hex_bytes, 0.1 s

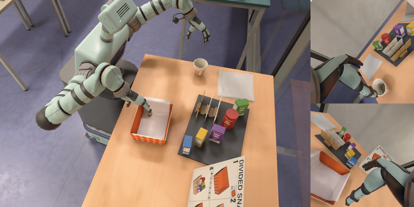R -81 757 501, 0 100 0, 92 0 -39, 81, tips 13 -10 103, 18 89 104, 3 90 105. L 191 730 891, 0 100 0, -92 0 39, 75, tips 13 5 104, 18 -82 106, 3 -83 105. Base. Camera 1023, -2 82 57, 100 2 0

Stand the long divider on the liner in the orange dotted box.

8008008008008008000008008008008008008008008008008BD79D89E80080080053B8017C97FD7FF8247FC800836800800800800
